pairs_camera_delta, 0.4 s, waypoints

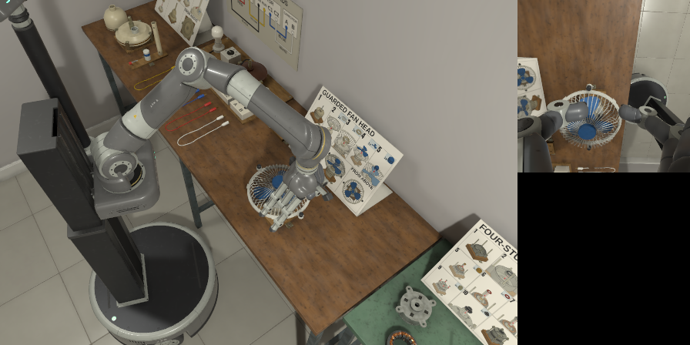R 127 90 1281, 0 60 80, -82 45 -34, 40, tips 0 -33 158, 30 125 157, 0 31 160, -30 119 162. Base. Camera 1388, 0 -60 -80

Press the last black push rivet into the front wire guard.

done
